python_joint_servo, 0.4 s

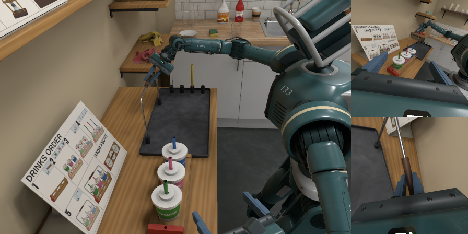R joints 82 47 -70 77 -94 59 -75, 661 -245 235, 58 38 -72, 76 7 65, 17. L joints -20 52 72 97 135 -100 131, 279 477 329, 55 -82 -16, -83 -56 0, 110. Torso joints 445. Base. Camera 274 867 827, 20 -80 -57, -98 -20 -5
right.servo_j([1.439, 0.828, -1.214, 1.350, -1.642, 1.036, -1.306])
right.gripper.move(0.017)
left.servo_j([-0.356, 0.908, 1.257, 1.696, 2.363, -1.754, 2.286])
left.gripper.move(0.110)
torso.move(0.445)
base.move(0.000, 0.000, 0.000)

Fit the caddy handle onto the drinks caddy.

right.servo_j([1.503, 0.781, -1.222, 1.434, -1.700, 1.091, -1.148])
right.gripper.move(0.000)
